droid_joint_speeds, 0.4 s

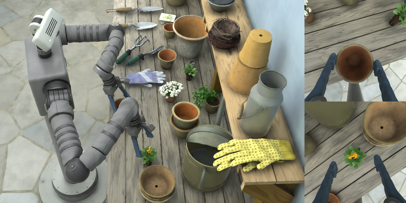R joints -8 86 25 131 -146 128 31, 386 -472 157, 24 -20 -95, -65 -76 0, 108. L joints 90 -6 -82 112 -145 113 38, 345 -191 137, 29 -24 -93, -65 -76 -1, 109. Camera 114 -1382 1592, 20 62 -76, 96 -28 3

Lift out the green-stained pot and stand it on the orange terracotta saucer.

[0.00, 0.00, 0.00, 0.00, 0.00, 0.00, 0.00, 0.13, -0.03, 0.01, -0.07, 0.01, -0.02, -0.07, 0.05, 0.20]
